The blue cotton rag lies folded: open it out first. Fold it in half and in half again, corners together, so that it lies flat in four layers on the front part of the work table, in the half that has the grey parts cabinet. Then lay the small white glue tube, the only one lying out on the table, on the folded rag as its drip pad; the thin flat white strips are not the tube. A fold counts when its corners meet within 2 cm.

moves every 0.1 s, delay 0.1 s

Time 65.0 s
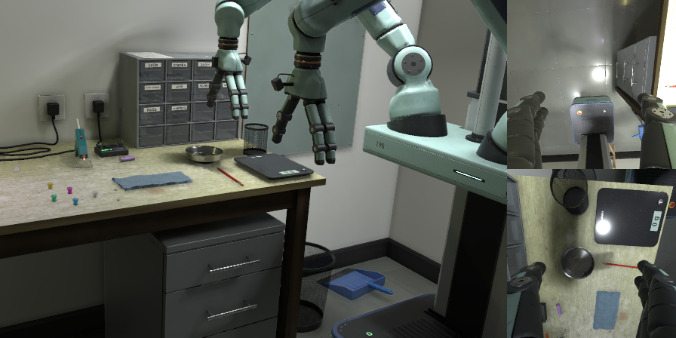C517 R483588694500600500554500416152t500408677i515590678m485590678e557474715 L531584573500600500446500584152t500592677i515409678m485409678e611476579

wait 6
L500500500
hold
hold
R499500498
R495502491t500504500i500497500m500497500
R490505484t500507500i500493500m500493500
R485508477t500510500i500490500m500490500
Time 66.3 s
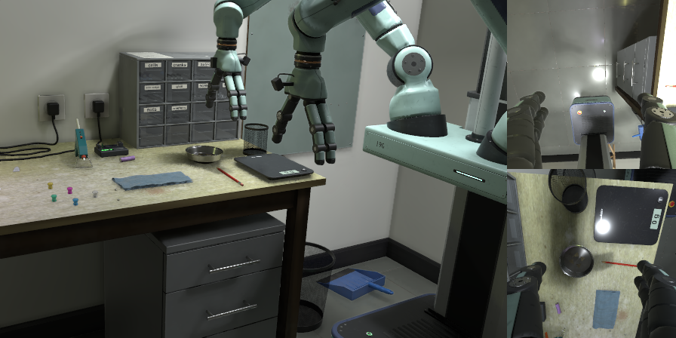C517 R481589691500600500554500416152t500410677i515588678m485588678e556475715 L531584573500600500446500584152t500592677i515409678m485409678e611476579

R483510474t500510500i500489500m500489500
R482510471t500509500i500489500m500489500
R482510471t500508500i500489500m500489500
R482510472t500506499i500490499m500490499
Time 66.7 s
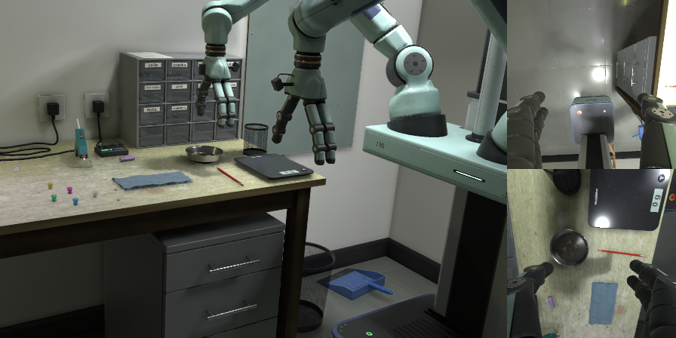C517 R474593680500600500554500416130t500423677i515575679m485575679e548481709 L531584573500600500446500584152t500592677i515409678m485409678e611476579

R482510472t500506499i500490499m500490499
R482510472t500506500i500489500m500489500
R482511472t500507500i500489500m500489500
R482512472t500508500i500488500m500488500
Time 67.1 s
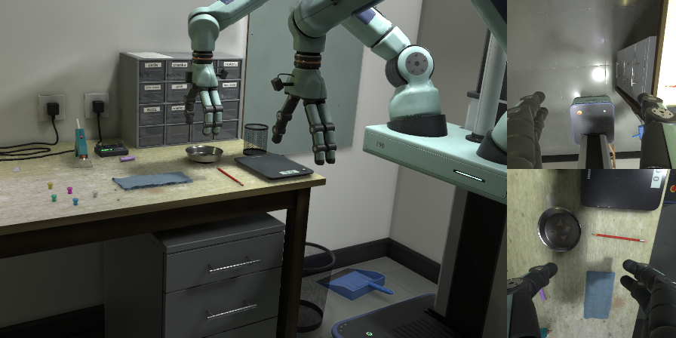C517 R466597670501600500554500416112t500429676i515564678m485564678e539489702 L531584573500600500446500584152t500592677i515409678m485409678e612476579

R482513473t500509500i500488500m500488500
R483514473t500509500i500488498m500488498
R483515474t500509500i500488493m500488493
R483516474t500509500i500488488m500488488
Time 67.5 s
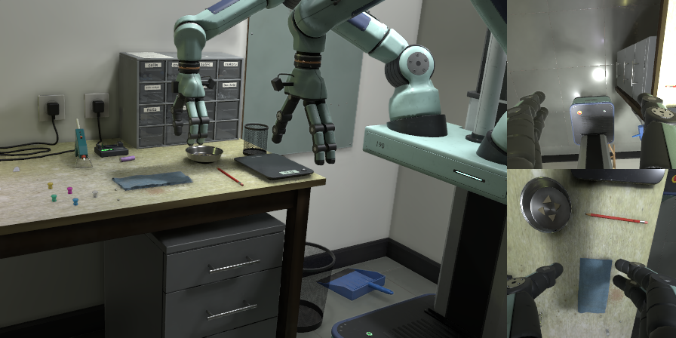C517 R457604657501600500554500416085t500440677i515548677m485548677e532498693 L531584573500600500446500584152t500592677i515409678m485409678e612476579

R484518475t500509500i500489484m500489484
R484519474t500509497i500490488m500490488
R484519475t500510493i500490494m500490494
R484519475t500511487i500490498m500490498
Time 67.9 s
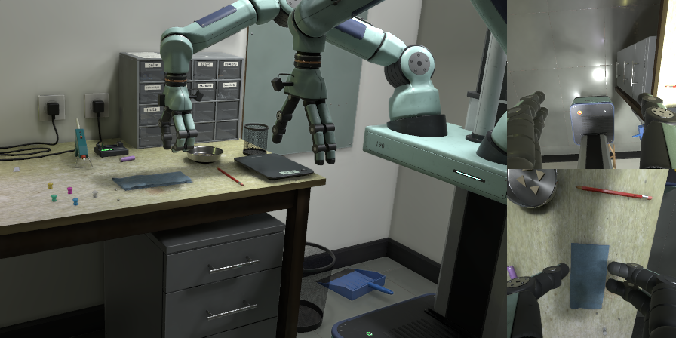C517 R450611646501600500554500416059t500451675i515533661m485533661e526510683 L531584573500600500446500584152t500592677i515409678m485409678e612476579

R484518476t500511485i500489500m500489500
R487516479t500511489i500493500m500493500
R490513484t500509494i500495500m500495500
R494507492t500508498i500496500m500496500
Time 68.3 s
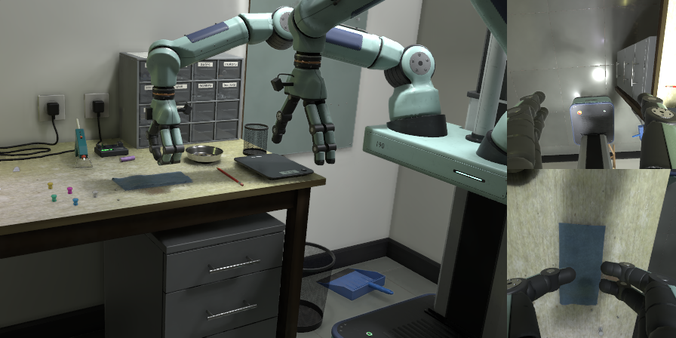C517 R444619636501600500554500416035t500466660i515522660m485522660e522526672 L531584573500600500446500584152t500592677i515409678m485409678e612476579

Rt500506500
Rt500505500
Rt500507500
Ri500499500m500499500
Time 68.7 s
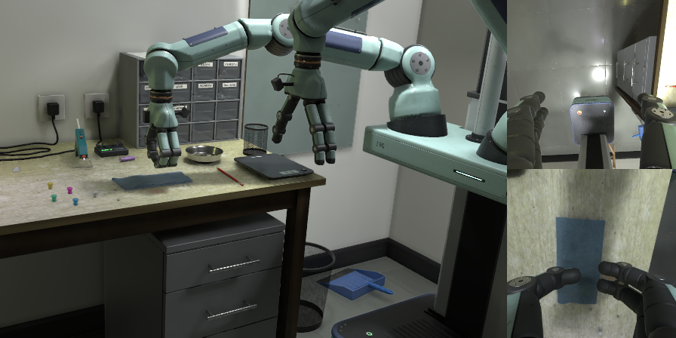C517 R443620635500600500554500416024t500473659i515519660m485519660e522530669 L531584573500600500446500584152t500592677i515409678m485409678e611476579

Rt500505500
Rt500500499i500499499m500499499
Rt500502499i500497499m500497499
Rt500502500i500500499m500500499
Rt500502500i500499500m500499500
Ri500501501m500501501
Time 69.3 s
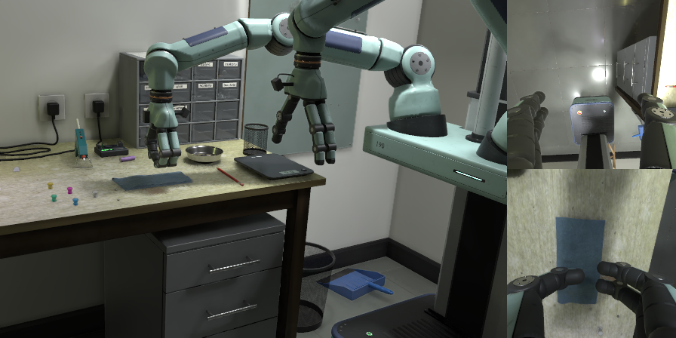C517 R442620635500600500554500416016t500479658i515517659m485517659e522530670 L531584573500600500446500584152t500592677i515409678m485409678e611476579

hold
R500503499
R498510496499501500500
R497518494498501500500
R496524494498501499500
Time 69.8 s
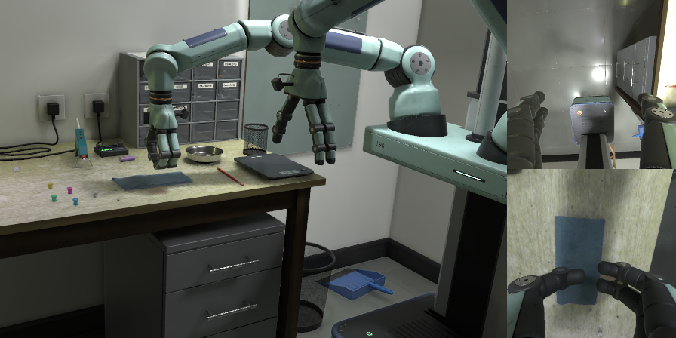C517 R442622635500600499553500415016t500480658i515518660m485518660e522532669 L531584573500600500446500584152t500592677i515409678m485409678e611476579

R496524495498501499500
R498521497499501500500
R499514499
R500506500
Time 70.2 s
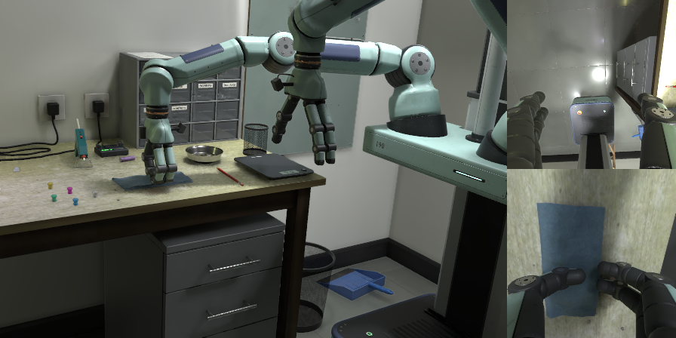C517 R441631632501600497552497415016t500480658i515518660m485518660e521543666 L531584573500600500446500584152t500592677i515409678m485409678e612476579

R500502500
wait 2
Ri500501500
R500502500m500501500
R500503500
R500504500t500500501m500501500
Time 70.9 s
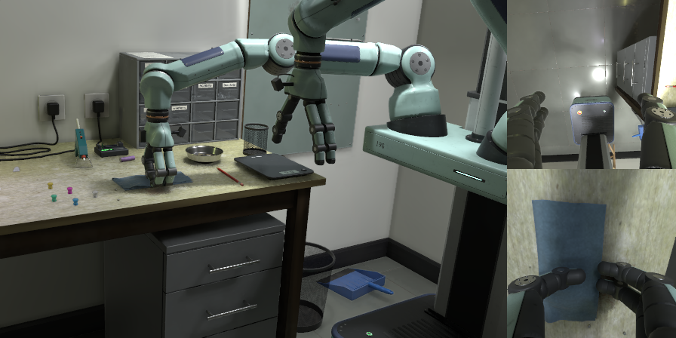C517 R441633632501600497552497415016t500480658i515518660m485518660e521543666 L531584573500600500446500584152t500592677i515409678m485409678e611476579

R500500500
hold
hold
hold
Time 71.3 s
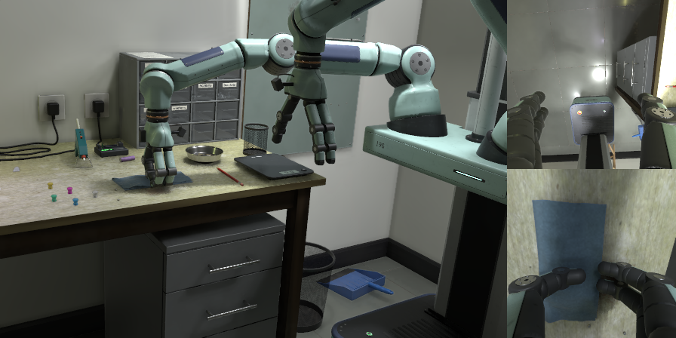C517 R441633632501600497552497415016t500480659i515519660m485519660e521543666 L531584573500600500446500584152t500592677i515409678m485409678e611476579

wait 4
R502501499500500499500
R507501497i500500501
R512501495
R517501493
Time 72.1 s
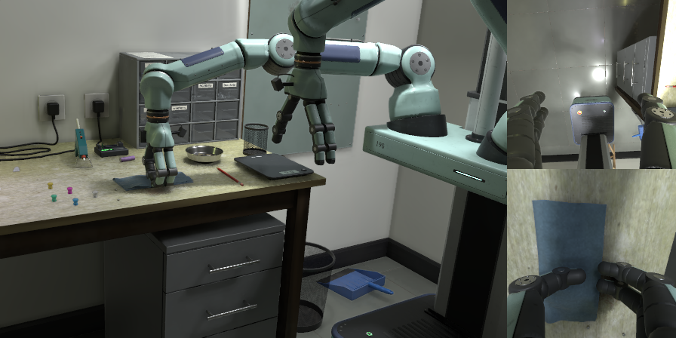C517 R441633632501600497552497414016t500480658i515519660m485519660e521542666 L531584573500600500446500584152t500592677i515409678m485409678e611476579

R519501492
R521501491500499500500i500501501
R521500491
R521500491500499499500
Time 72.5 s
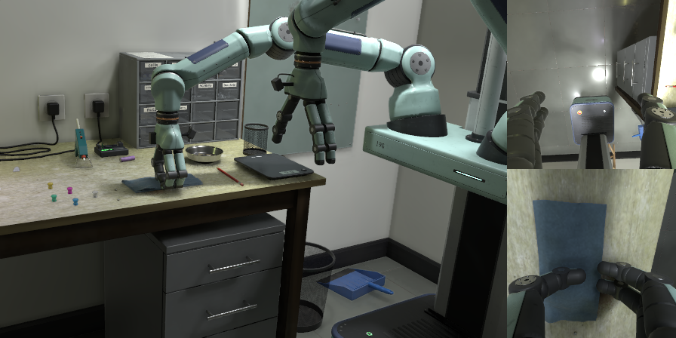C517 R449633628501600497552497415016t500480659i515518660m485519660e522531669 L531584573500600500446500584152t500592677i515409678m485409678e611476579

R520500492
R518500492
R514500494
R508500497i500502500
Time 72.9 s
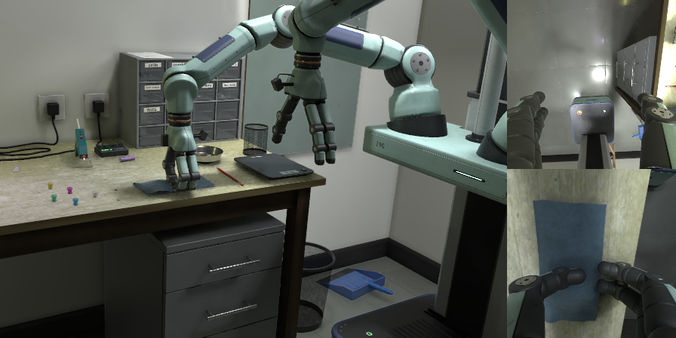C517 R457633625502600498553497415016t500480659i515518660m485519660e523524670 L531584573500600500446500584152t500592677i515409678m485409678e611476579

R502500499500499500500
hold
Ri500501500
Rt500502500i500498500m500498500
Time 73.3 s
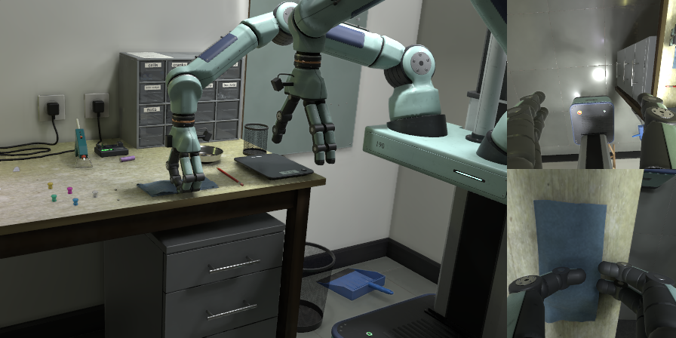C517 R460633624502600498554497416016t500480659i515519660m485519660e524522670 L531584573500600500446500584152t500592677i515409678m485409678e611476579

Rt500505500i500495500m500495500
hold
Rt500504500i500495500m500495500
Rt500504500i500495500m500495500
Ri500495500m500495500
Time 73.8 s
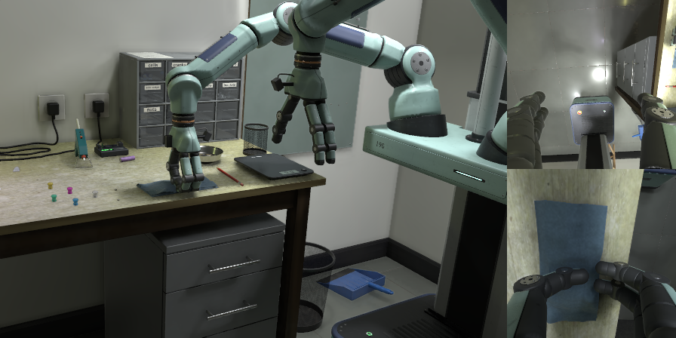C517 R460633624502600498554497416008t500485659i515515660m485514660e524522670 L531584573500600500446500584152t500592677i515409678m485409678e611476579

Rt500504500i500495500m500495500
Rt500504500i500495500m500495500
Rt500504500i500495500m500495500
Rt500504500i500495500m500495500
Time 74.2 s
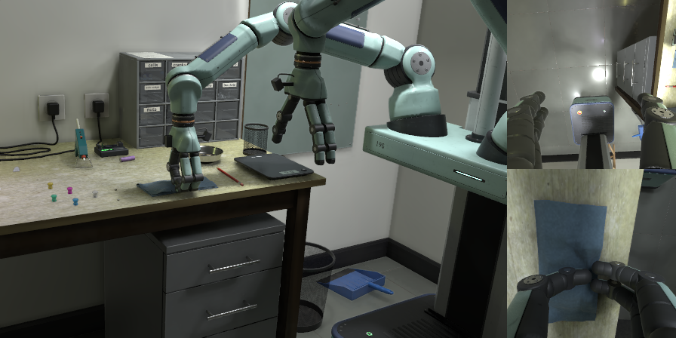C517 R460633624502600497554497416000t500489659i515509660m485508660e524522670 L531584573500600500446500584152t500592677i515409678m485409678e611476579

Rt500505500i500495500m500495500
Ri500495500
Rt500501499i500499499m500499499
Rt500503498i500496498m500497499
Rt500505497i500495497m500496498
Rt500505497
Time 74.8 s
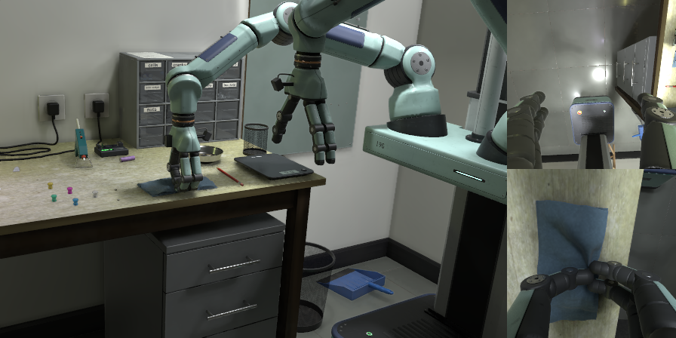C517 R460633624502600498554497416000t500492659i515505661m485504660e524522670 L531584573500600500446500584152t500592677i515409678m485409678e611476579

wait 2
R500493502
R499485503501500501500
R496478505502500502500
R495476507502500501500
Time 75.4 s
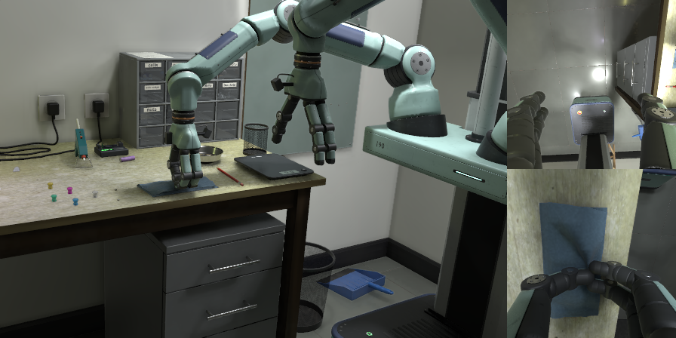C517 R459630625501600498554498416000t500492659i515505661m485503660e524520670 L531584573500600500446500584152t500592677i515409678m485409678e611476579

R493477511
R491480513
R491483513
R493488511
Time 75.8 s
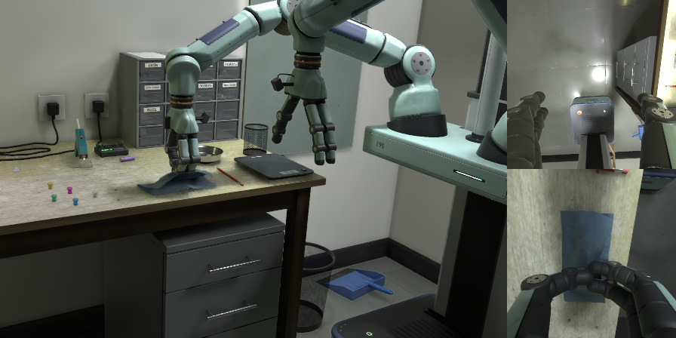C517 R457621628500600500554500416000t500492659i515505661m485503660e525515672 L531584573500600500446500584152t500592677i515409678m485409678e611476579

R496494506
hold
R500500500
hold
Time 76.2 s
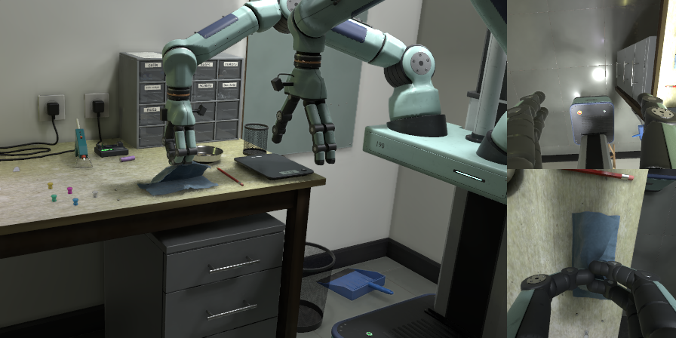C517 R455617632500600500554500416000t500492659i515505661m485503660e526514674 L531584573500600500446500584152t500592677i515409678m485409678e611476579

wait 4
R495496507
R490494515
R486494521
R484497524
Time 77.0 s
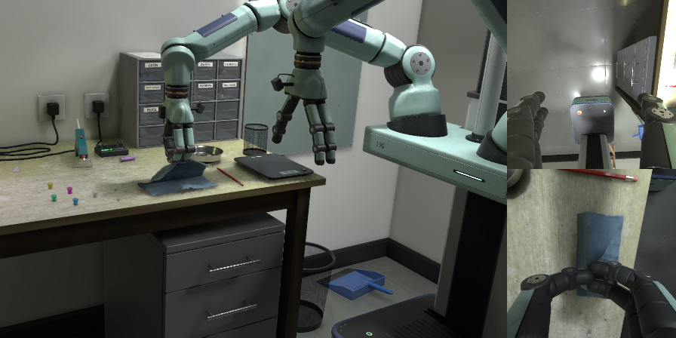C517 R453616635500600500554500416000t500492659i515505661m485503660e525515675 L531584573500600500446500584152t500592677i515409678m485409678e611476579

R483501525
R483506525
R484511523
R485515522
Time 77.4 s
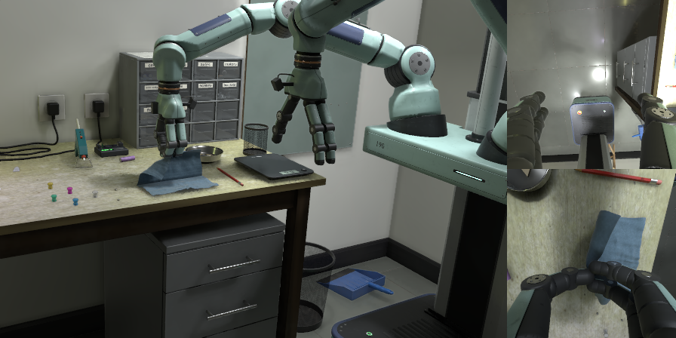C517 R446616646500600500554499416000t500492659i515505661m485503660e523519679 L531584573500600500446500584152t500592677i515409678m485409678e611476579

R487519520
R489522517
R491521512
R493517509
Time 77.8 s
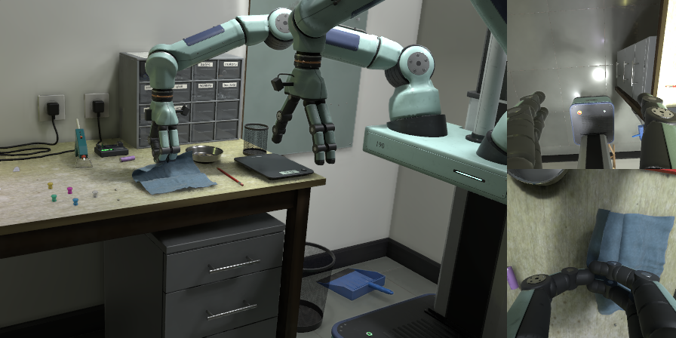C517 R440624655501600500554499416000t500492659i515505661m485503660e521528681 L531584573500600500446500584152t500592677i515409678m485409678e611476579

R497509505
hold
hold
hold
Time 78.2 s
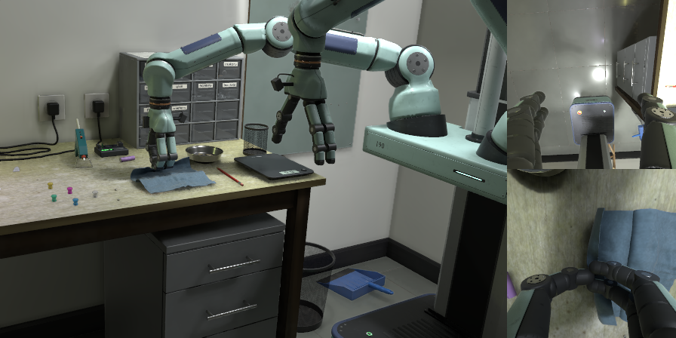C517 R439629657500600500554499416000t500492659i515505661m485503660e520533682 L531584573500600500446500584152t500592677i515409678m485409678e611476579

R500500500
Rt500503497i500497498m500498498
R500500500t500497499i500503499m500505500
Rt500490500i500510499m500511499
Rt500488501i500514500
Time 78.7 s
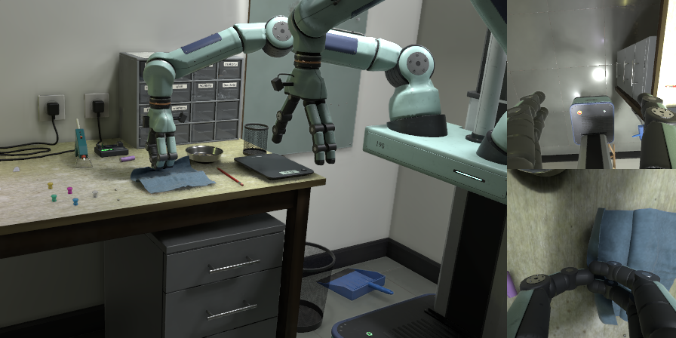C517 R439629657500600500554500416000t500492659i515505660m485504660e520532682 L531584573500600500446500584152t500592677i515409678m485409678e611476579

Rt500490500m500512500
hold
Rm500505501
hold
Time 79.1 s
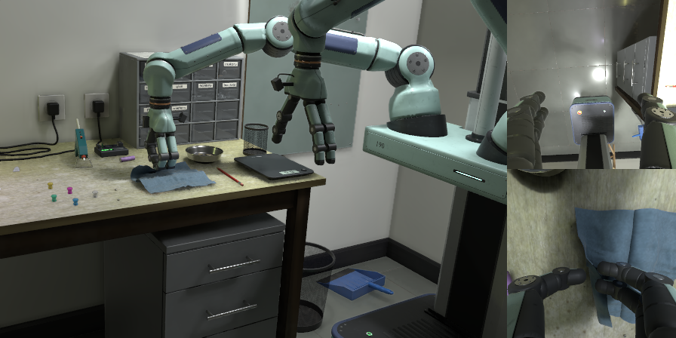C517 R439629657500600500554500416015t500480659i515518660m485517659e520533682 L531584573500600500446500584152t500592677i515409678m485409678e611476579

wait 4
R500496500
R500487500
R502478497
R506474491
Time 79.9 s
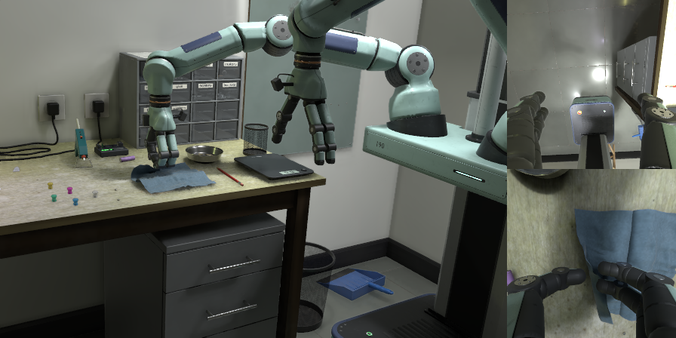C517 R439626657500600500554500416017t500480658i515519660m485518660e520531682 L531584573500600500446500584152t500592677i515409678m485409678e611476579

R512477482
R520488471
R526497462
R528500459
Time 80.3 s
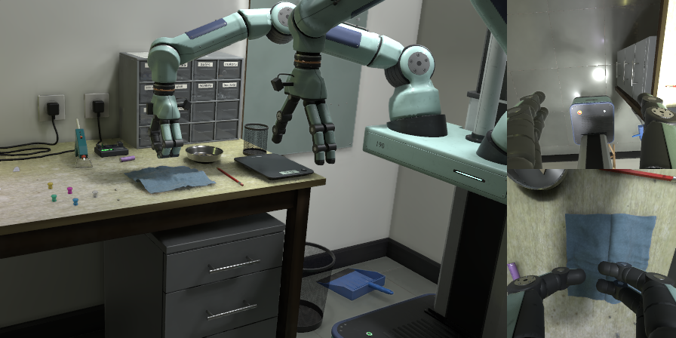C517 R443618649500600500554500416017t500480658i515519660m485518660e522521680 L531584573500600500446500584152t500592677i515409678m485409678e611476579

R528500460
R526500462
R523501467
R517500475
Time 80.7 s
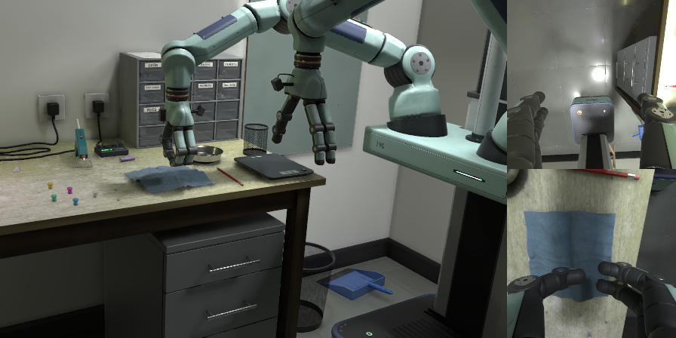C517 R453618634500600500554500416017t500480658i515519660m485518660e526514673 L531584573500600500446500584152t500592677i515409678m485409678e611476579

R510500485
R504500494
hold
hold
